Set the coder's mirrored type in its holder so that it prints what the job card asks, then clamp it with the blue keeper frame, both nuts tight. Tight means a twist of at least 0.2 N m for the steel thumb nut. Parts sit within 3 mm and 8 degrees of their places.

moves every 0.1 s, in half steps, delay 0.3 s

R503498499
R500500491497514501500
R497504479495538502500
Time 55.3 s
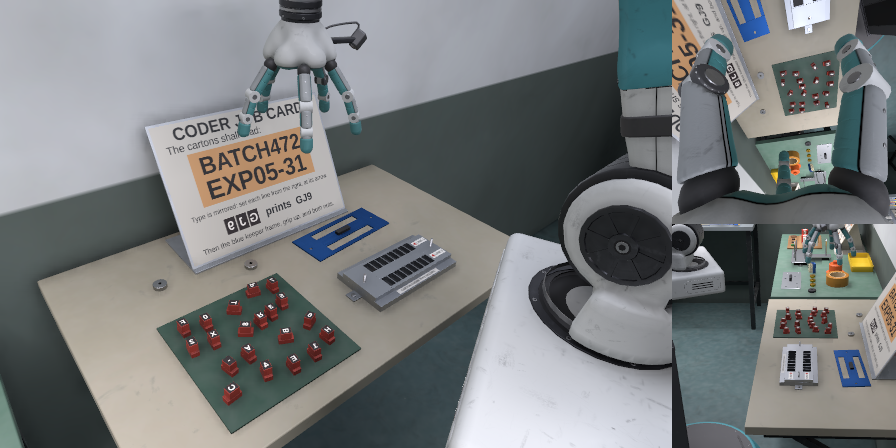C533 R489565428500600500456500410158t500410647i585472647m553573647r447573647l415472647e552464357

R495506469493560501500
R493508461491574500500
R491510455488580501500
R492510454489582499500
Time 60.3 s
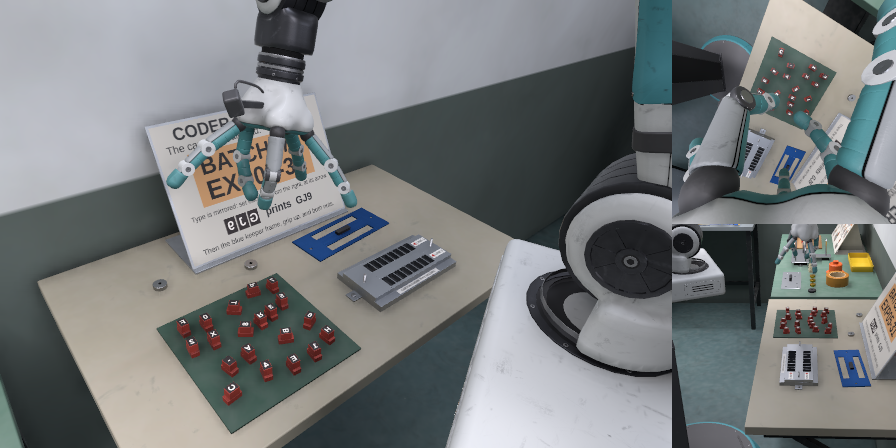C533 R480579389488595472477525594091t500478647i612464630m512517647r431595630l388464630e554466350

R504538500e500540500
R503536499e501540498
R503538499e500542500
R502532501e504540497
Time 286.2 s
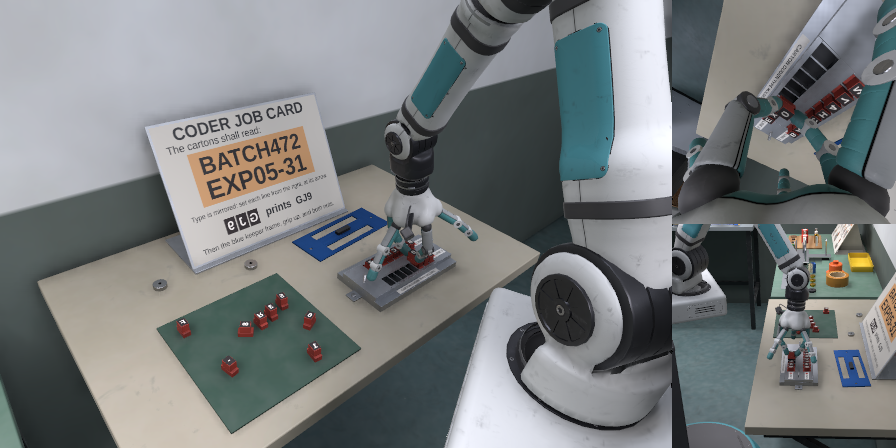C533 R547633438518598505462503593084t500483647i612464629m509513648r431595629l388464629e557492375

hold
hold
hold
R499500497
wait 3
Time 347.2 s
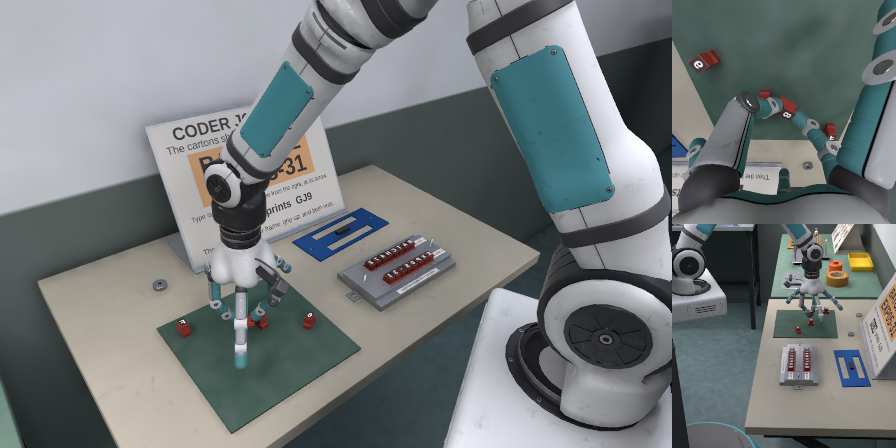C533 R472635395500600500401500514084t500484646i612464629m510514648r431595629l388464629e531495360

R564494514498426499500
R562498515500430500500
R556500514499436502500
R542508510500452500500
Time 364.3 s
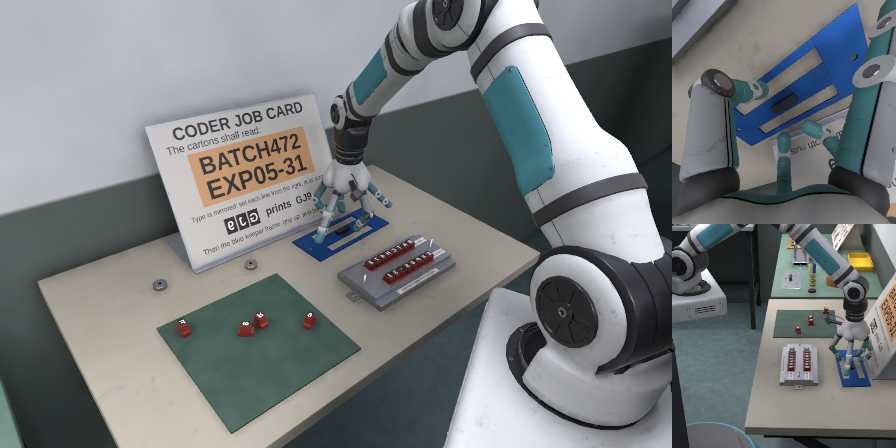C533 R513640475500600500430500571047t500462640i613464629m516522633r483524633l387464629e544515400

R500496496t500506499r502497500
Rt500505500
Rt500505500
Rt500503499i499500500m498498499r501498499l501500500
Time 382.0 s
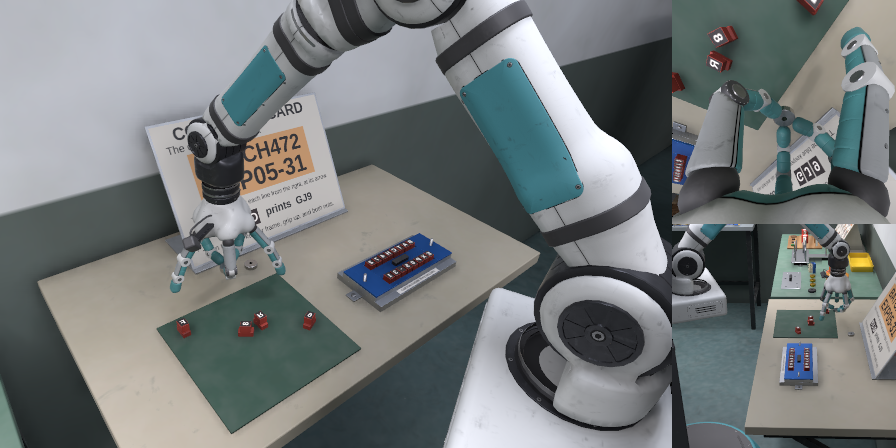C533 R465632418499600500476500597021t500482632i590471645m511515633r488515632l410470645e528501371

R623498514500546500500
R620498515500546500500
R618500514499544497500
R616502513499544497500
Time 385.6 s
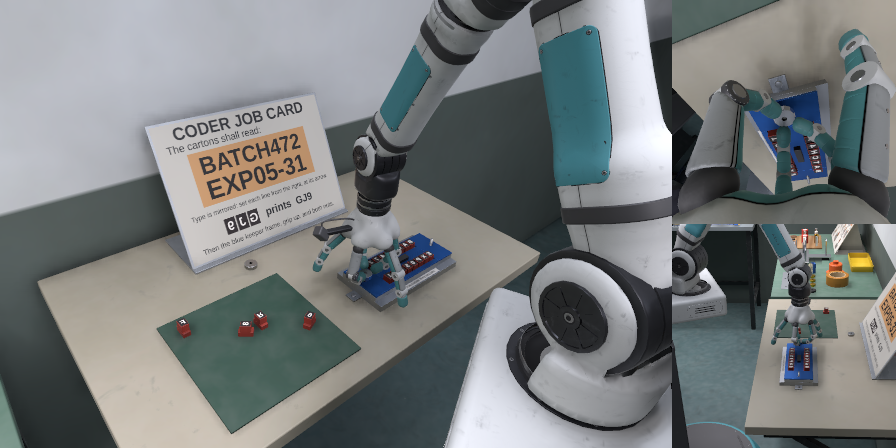C533 R522639425500600500550500587021t500482632i589471645m511515633r489515632l411471645e550492374

R502502501
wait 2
Rt500503498m498498498r503498498
Rt500501500m499500500r500499500
Rt500499500m500501500r500501500
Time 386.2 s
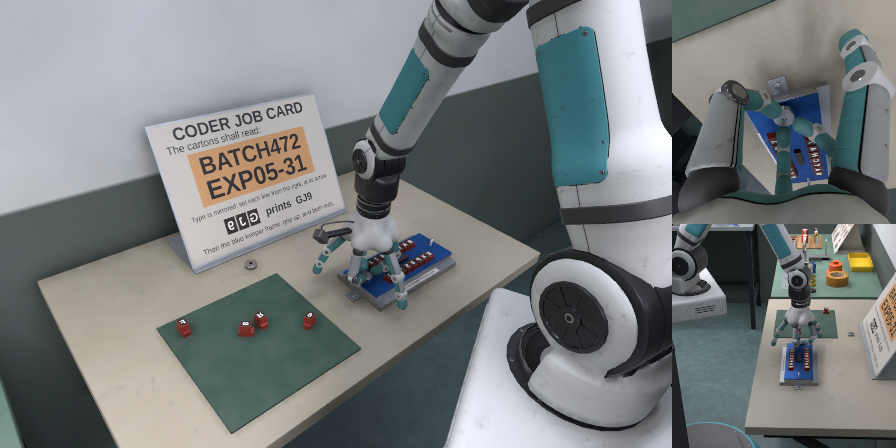C533 R523640425500600500550500587021t500481632i589471645m511515633r488515632l411471645e550493374

Rm501501500r499501500
Rt500498500m501502500r499502500
R501502498m502502500
Rt500496500m502502500r499502500
Rt500497500
Ri503499499m501501500l497499499
Ri512496493l487496493
Ri513496492l487496492
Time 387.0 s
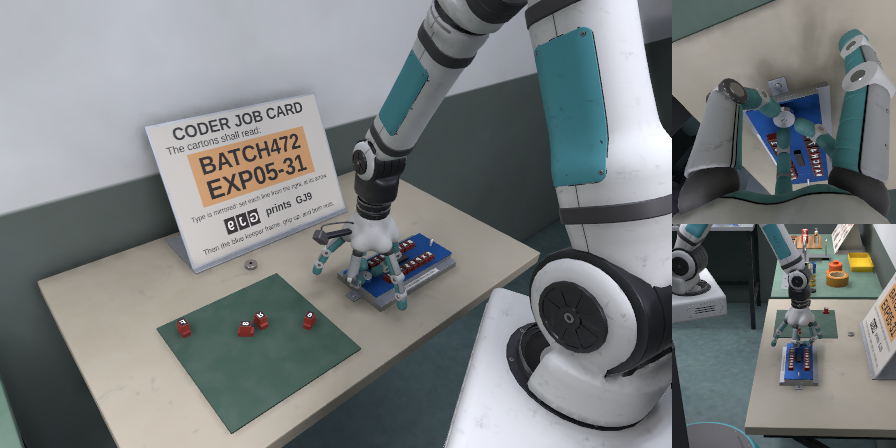C533 R522640425500600500550500587027t500478632i589471645m513517633r487517632l411471645e550493375

Rt500500501i513496492l488497492
Ri511497493l490497493
R500486500500498500500t500499500i509497494m501501500r499502500l490497492
R495466502500496500500t500499500i507498494
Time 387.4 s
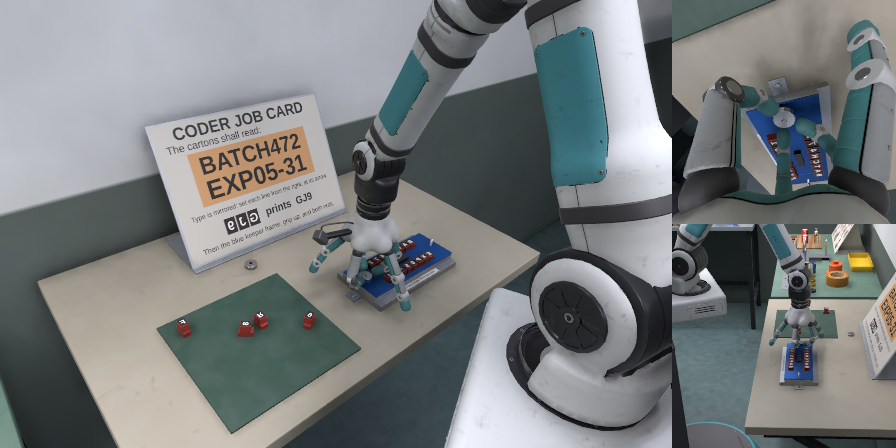C533 R522640425500600500550500587029t500477632i600467639m513518633r487518632l399467639e550493375

R472462506500482500500l496498496
R438478516500462500500l498499498
R410494525500444500500i503499497
R395500528500436500500
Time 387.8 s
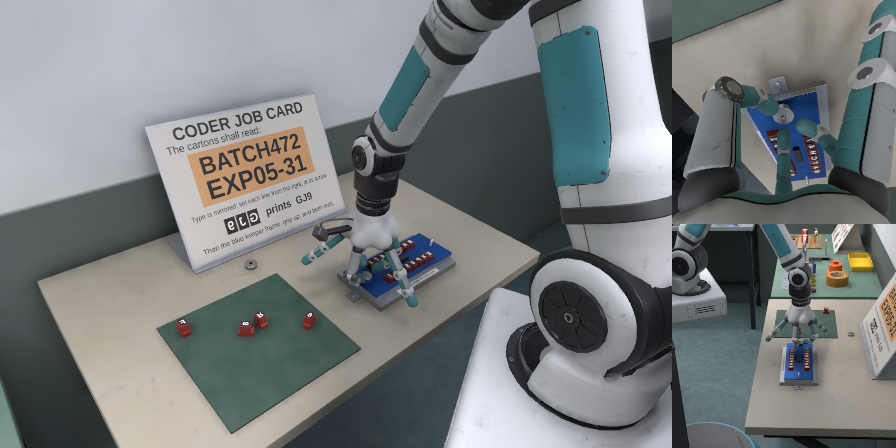C533 R521636425500600500547500588031t500476633i610464632m514519633r486519632l389464631e550491372

R389500530499432502500i503499497
R389500530499432502500
R389502530499432502500
R389502530500432500500
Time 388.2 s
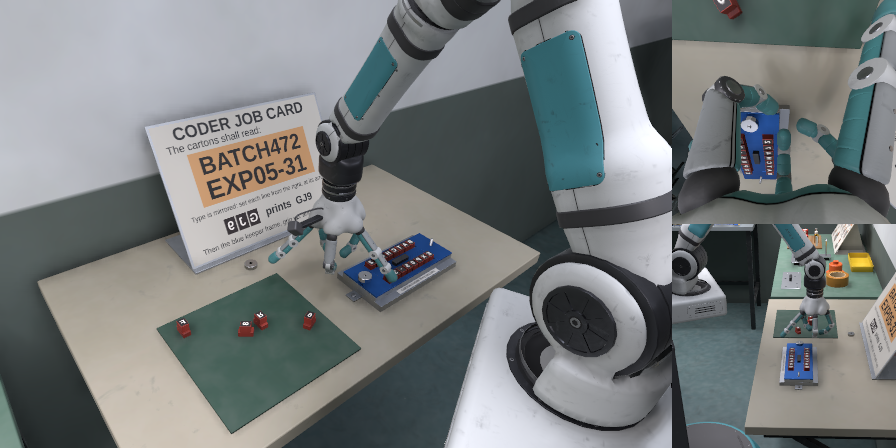C533 R501635430501600500507500600032t500476633i611464631m514519633r486520632l387463629e540497376

R397506527502436501500
R411512523501444503500
R437522516499460502500
R469532509499480502500
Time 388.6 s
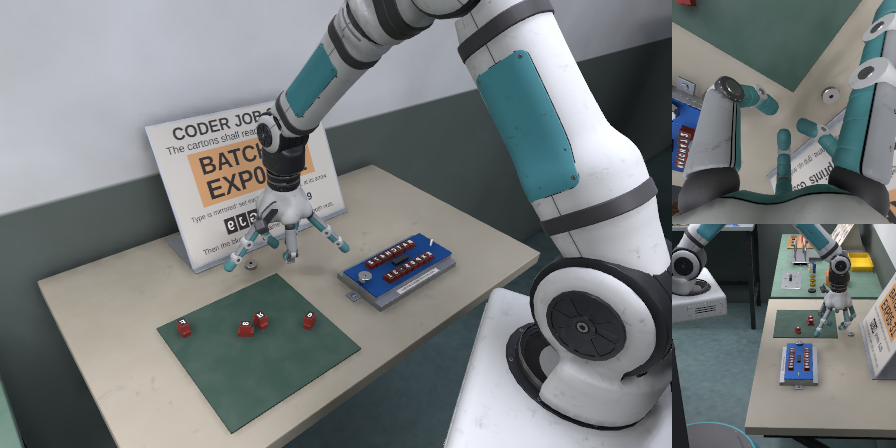C533 R477635437501600500457501590032t500476633i611464631m514519633r486520632l387463629e527507381

R494528504
R502514501
hold
hold
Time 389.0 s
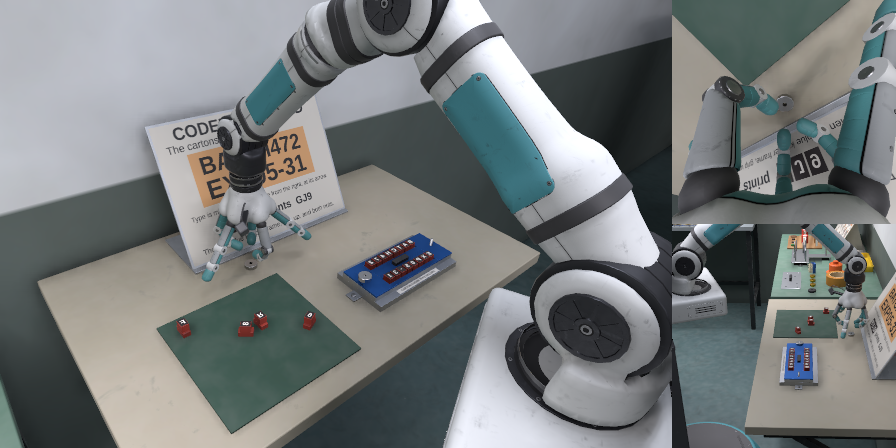C533 R465641440501600499436501577032t500476633i611464631m514519633r486520632l387463629e521515385

R503498499
hold
hold
hold
hold
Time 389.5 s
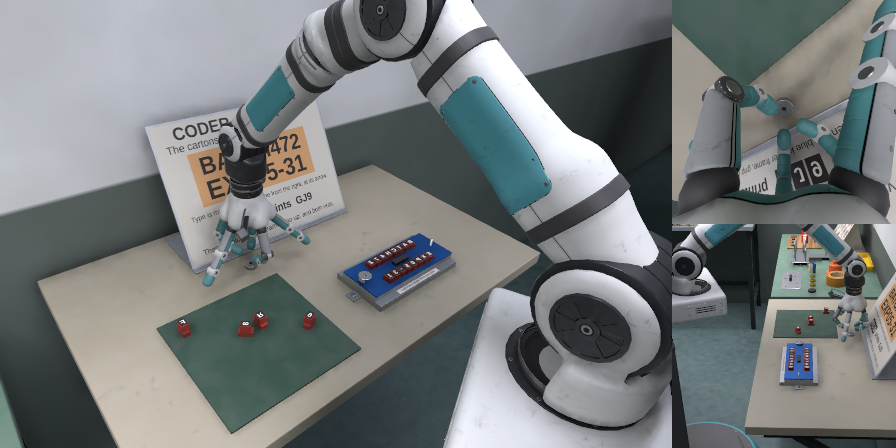C533 R465642440500600499436500577032t500476633i611464631m514519633r486520632l387463629e521515385

hold
Rt500478508
Rt500473511
Rt500474508
Rt500481503
Rt500488501
Rt500494500
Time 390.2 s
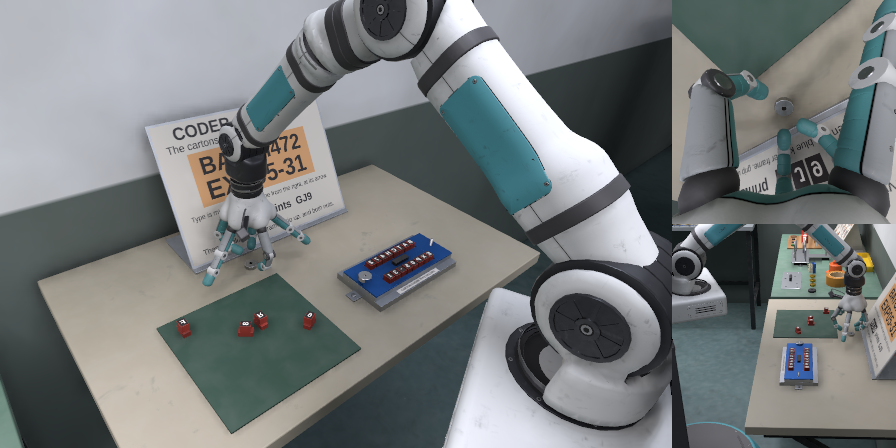C533 R465642440500600499436500577048t500451643i611464631m514519633r486520632l387463629e521515385

Rt500498500
Rt500498500
Rt500496502
Rt500495502
Rt500495502
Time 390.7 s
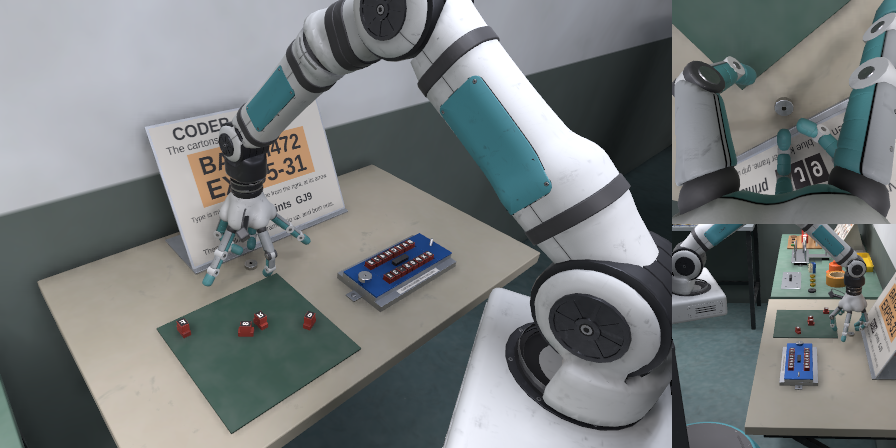C533 R465642440500600499436500577058t500436645i611464631m514519633r486520632l387463629e521515385

Rt500496501
R504494497t500497501
R506474492t500498501
R514458480502498501500t500498500
R536462449502490501500t500499500
R556478423500478500500
R547490432500452500500
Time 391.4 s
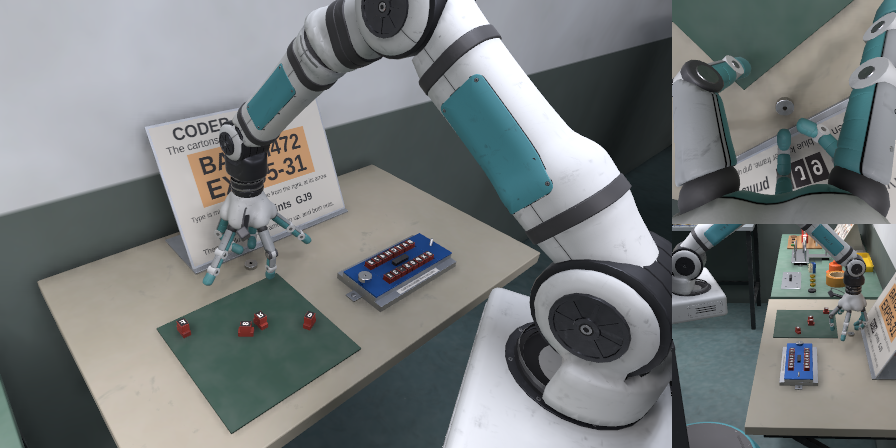C533 R466639439500600500436500577062t500431647i611464631m514519633r486520632l387463629e524511382

R526496457501426498500
R507498481499414497500
R498498495498412499500
R496500498498414499500
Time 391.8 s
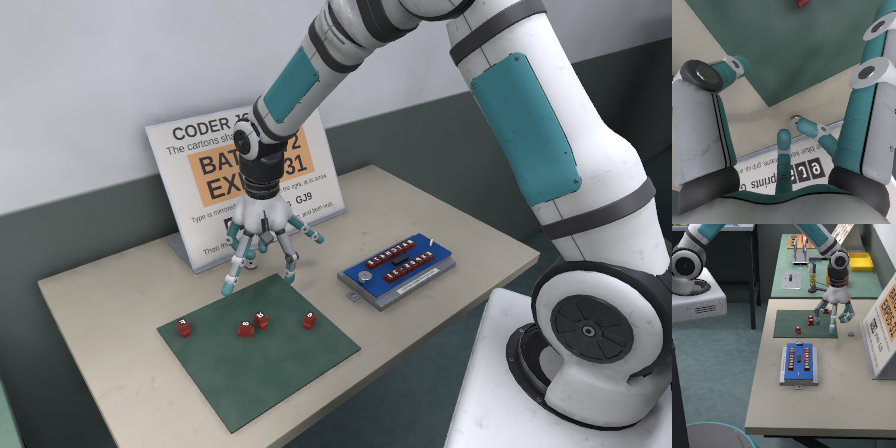C533 R475635426499600501418499557062t500430647i611464631m514519633r486520632l387463629e529502374

R496498498500414500500
R496498498500412500500
R496498500500412500500
R496498500500412500500
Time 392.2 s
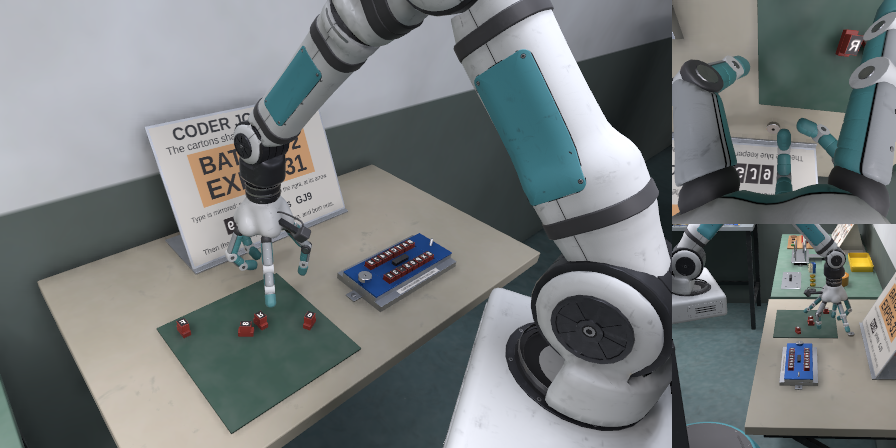C533 R475635424500600500400500496062t500430647i612464630m514519633r486520632l387463629e529502374

R496498498500412500500
R496498498500412500500
R496498498500412500500
R496498498500412500500
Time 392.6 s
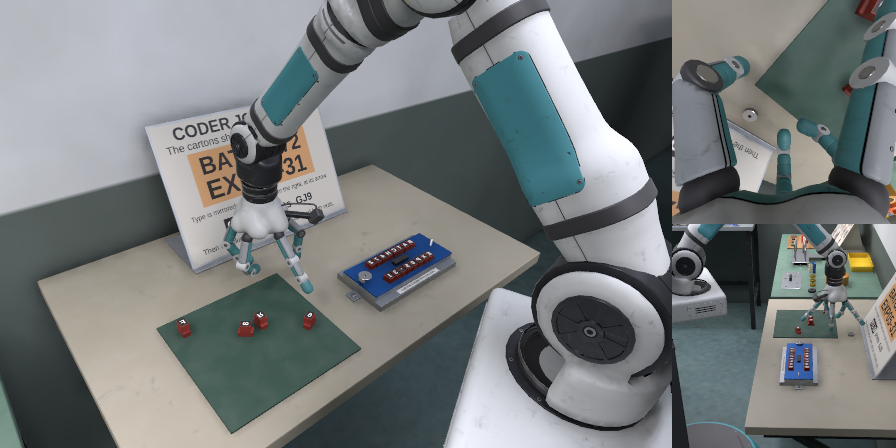C533 R473635424500600500424500435062t500430647i612464630m514519633r486520632l387463629e528502374

R496498498500414500500
R496500498500418500500
R498504499500424500500
R498510499502442501500
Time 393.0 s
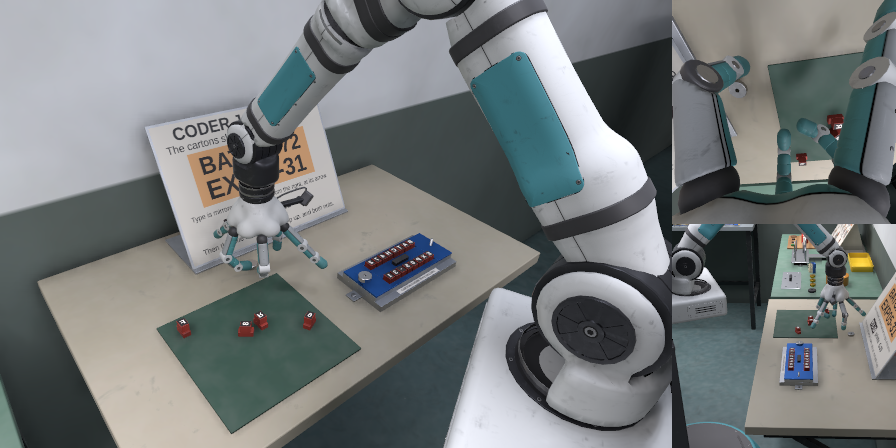C533 R472635424500600500480500402062t500430647i612464630m514519633r486520632l387463629e528503374

R500516500502462501500
R500512500500480500500
R502504501
hold
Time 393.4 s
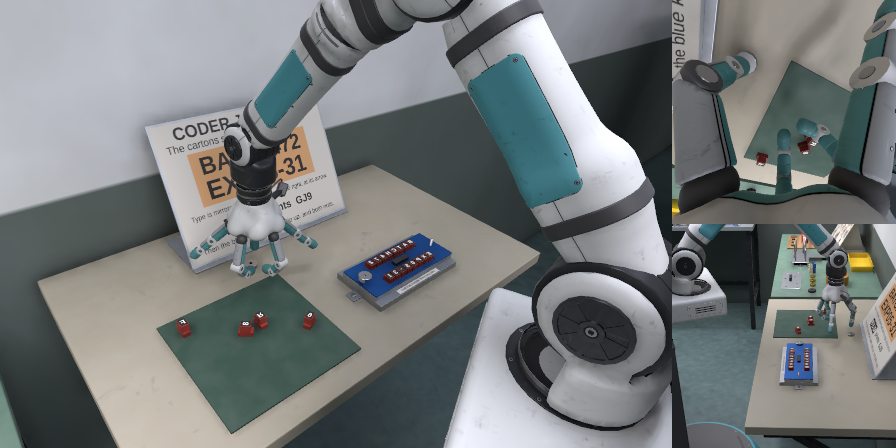C533 R471637424500600501529501404062t500431647i612464630m514519633r486520632l387463629e526504375

hold
hold
hold
hold
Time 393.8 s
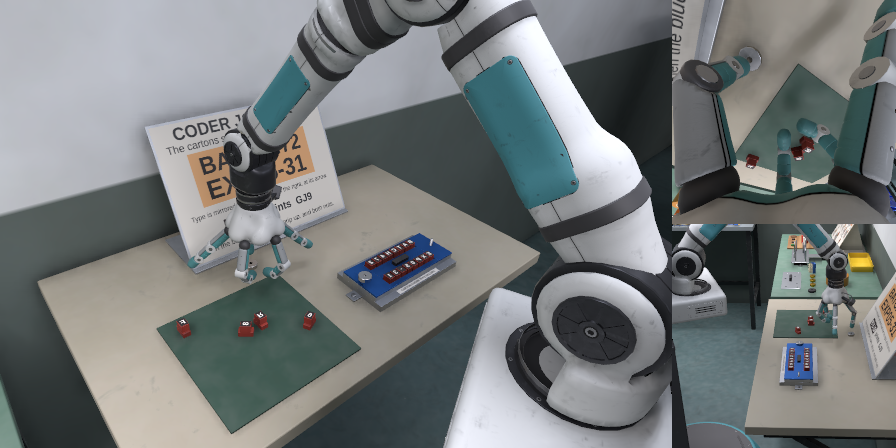C533 R471638424500600500534500406062t500431647i612464630m514519633r486520632l387463629e526504375

hold
R500510500
R499522502499500502500
R501524503
R503520499
R503514499
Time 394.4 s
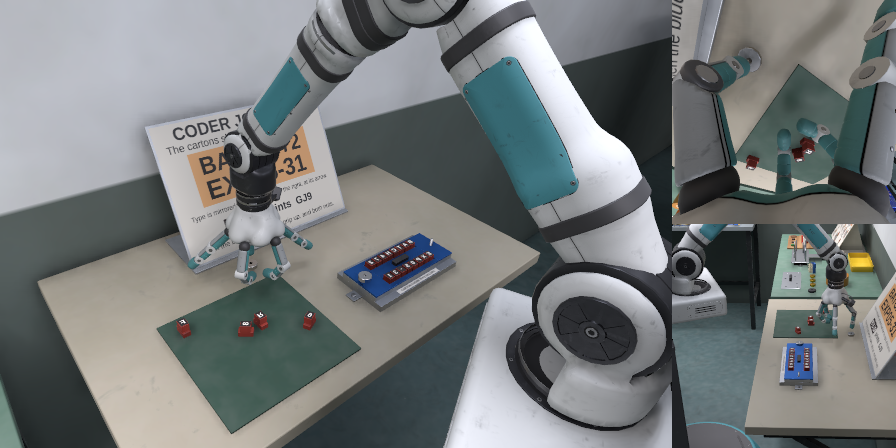C533 R471640424500600500534500406062t500431647i612464630m514519633r486520632l387463629e525506376

R503512499
R503508499
hold
R500506496
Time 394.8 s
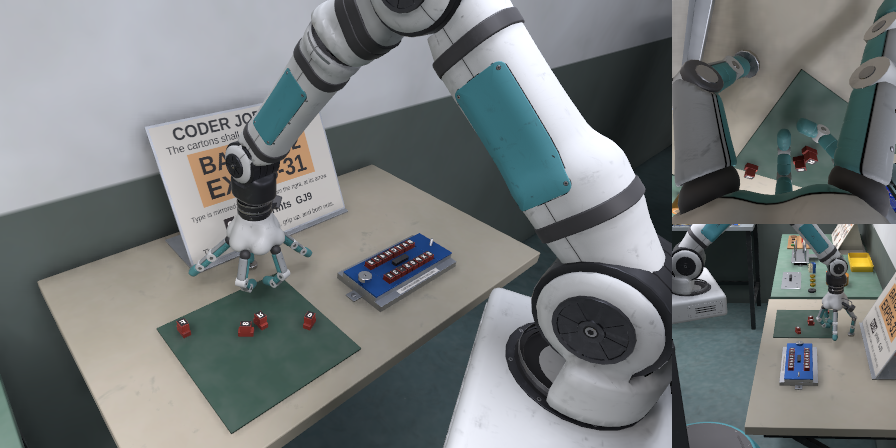C533 R471644424499600500534500406062t500431646i612464630m514519633r486520632l387463629e524507378

R499504493t500502500
R497504487t500505500
R496504485t500508500
R496504485t500510501
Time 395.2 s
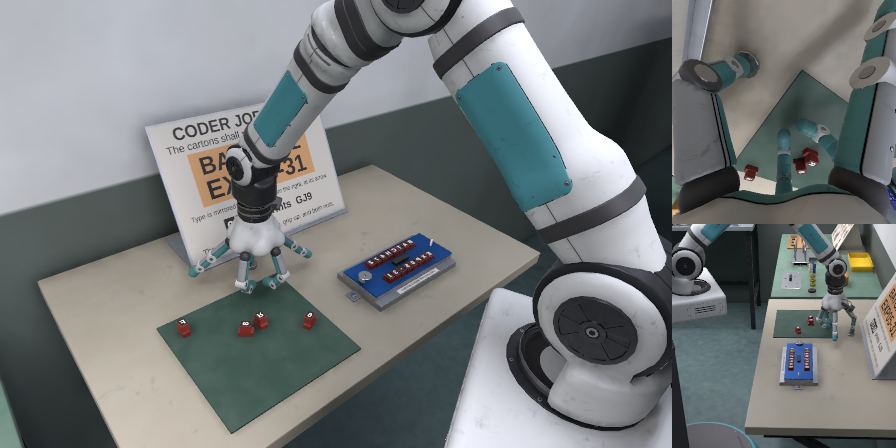C533 R471644424499600501534502406063t500430646i612464630m514519633r486520632l387463629e524507377

R499502488t500511501
R502500492t500511501
R503496495t500508501
R502488496t500503501
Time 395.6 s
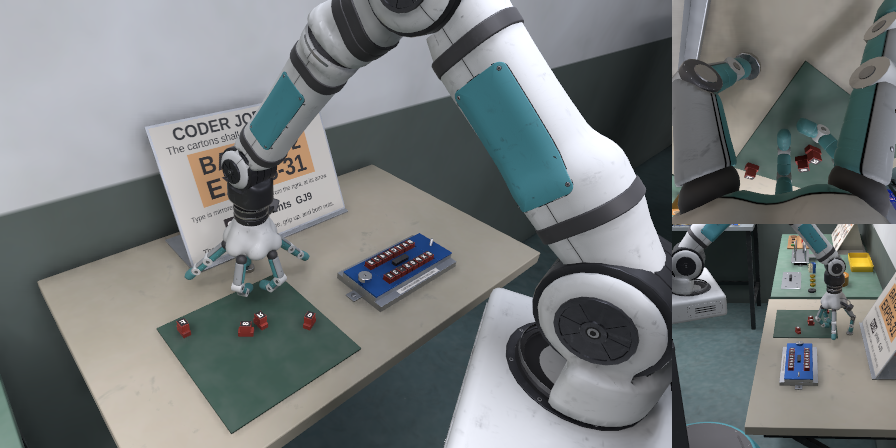C533 R469644422499600502534502406060t500434646i612464630m514519633r486520632l387463629e523507376

R501482498t500495500
R503484499t500490499
hold
hold
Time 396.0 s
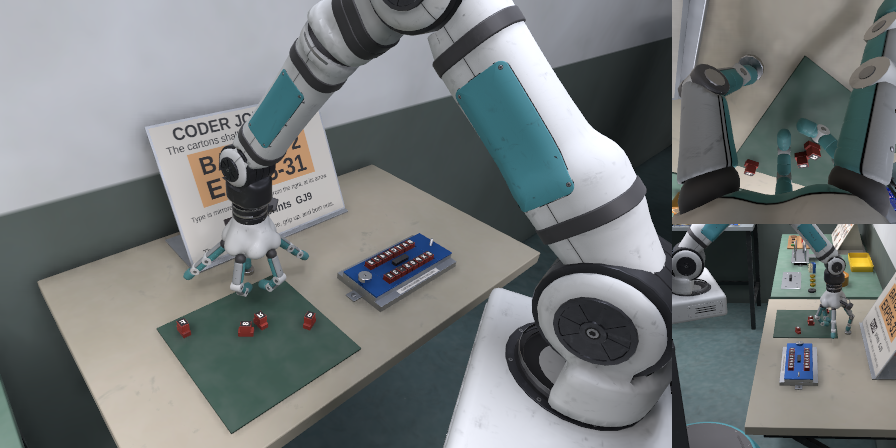C533 R469642421500600500534501406057t500439647i612464630m514519633r486520632l387463629e524506375

hold
R505486494500516500500t500497500
R510476485500534500500t500501500
R516480472500554500500t500505500
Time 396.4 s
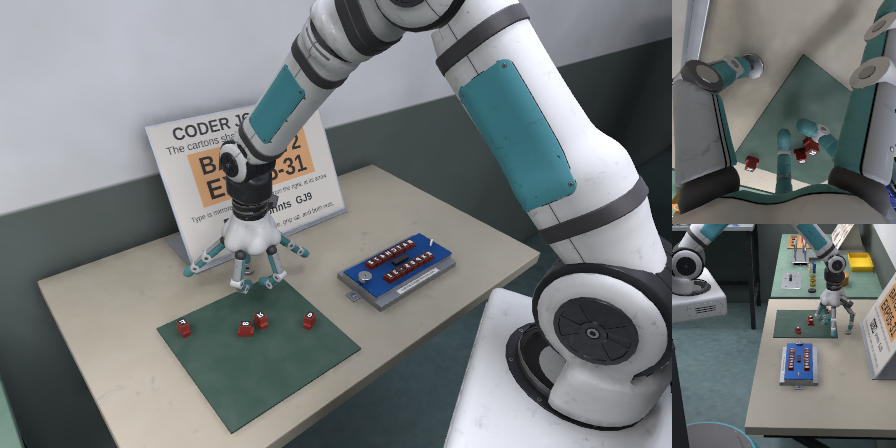C533 R470641421500600500534500406062t500431646i612464630m514519633r486520632l387463629e524506375

R519492465500572500500t500509500
R519498471500582500500
R514500480498584499500t500505500
R506500496498586499500t500503500
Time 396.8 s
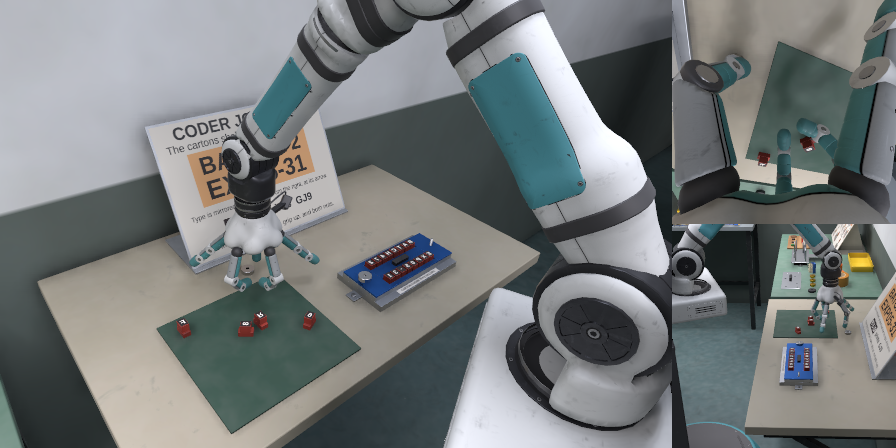C533 R472638416500600500496500400059t500435646i612464630m514519633r486520632l387463629e527501371

R499498511500586500500
R492498525500586500500
R489500535500586500500t500499500
R488500539500586500500t500498500
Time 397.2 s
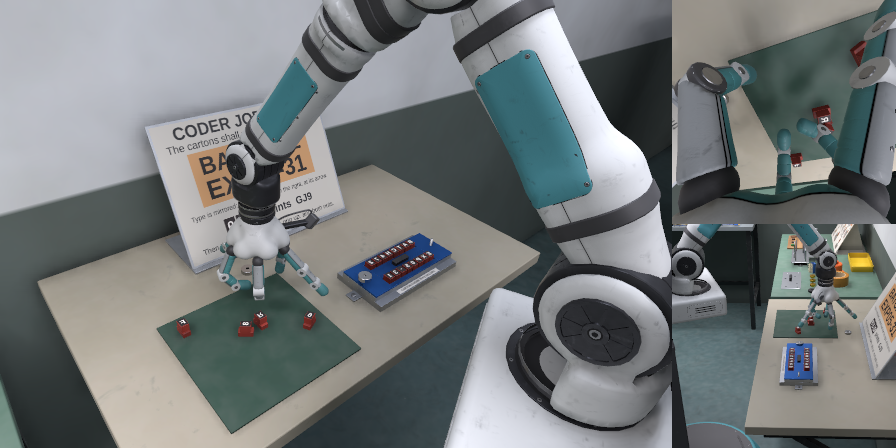C533 R473638415500600500437500422056t500440646i612464630m514519633r486520632l387463629e527501371

R485498539500586500500
R485498539500586500500t500490500i501500499m499499499r501499499
R485498539501586503500t500501501i499500501m496495496r504494496l502501502
R487498540502586501500t500492500i501499499m500501500r500500501l500501500
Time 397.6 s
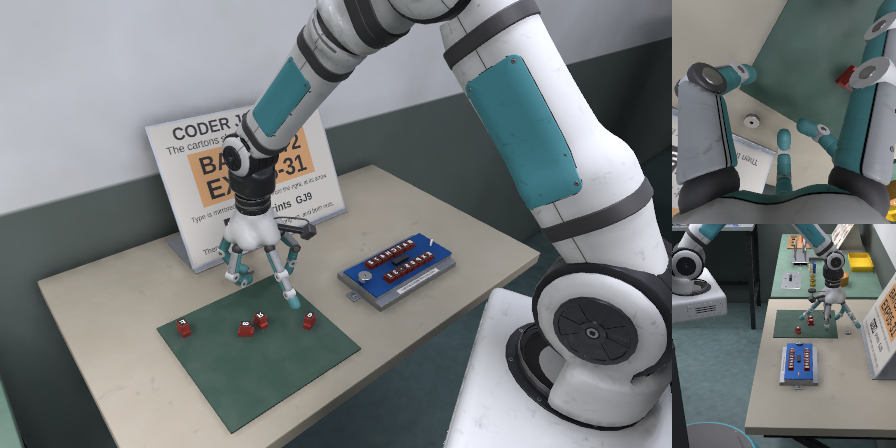C533 R470638423500600500403500476057t500439646i612464630m514519633r486520632l387463629e525504375

R485498539500584500500t500498500i502499498m501502501r499501501l500500499
R487502536500580500500t500501500r498503502
R488504534500574500500m501501501l499499499
R492510525500558500500t500503500
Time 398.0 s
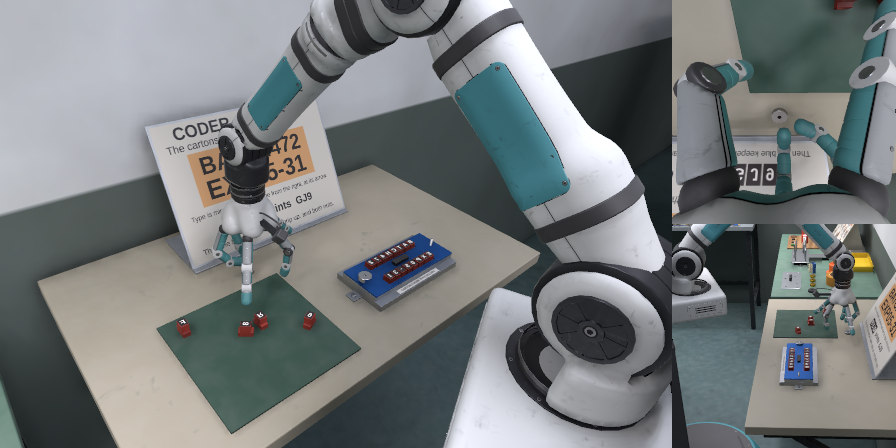C533 R467638431500600500408500539059t500432647i612463630m513518632r487518632l388464630e523509379

R495516515502538501500
R498512508501518503500t500501499
Rt500502500
R503498499500500500500
